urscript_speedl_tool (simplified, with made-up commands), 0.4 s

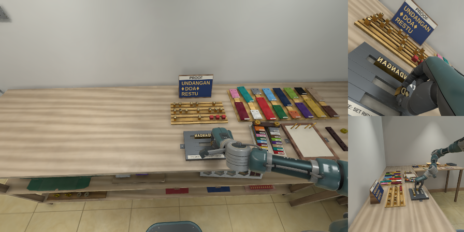R 180 611 334, 0 98 21, -4 -21 98, 6, tips 16 32 124, 16 60 125, 6 45 63, -10 43 56, -22 42 51. Base. Camera 650, 0 78 62, 100 0 0

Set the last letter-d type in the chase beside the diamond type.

speedl(in_tool([-0.004, 0.004, 0.014, 0.32, -0.01, 0.00]), a=5)
rq_move(255)
set_thumb([0.000, 0.000, 0.000])
set_index([0.000, 0.000, 0.000])
set_middle([0.000, 0.000, 0.000])
set_ring([0.000, 0.000, 0.000])
set_little([0.000, 0.000, 0.000])
set_base([0.000, 0.000, 0.000])
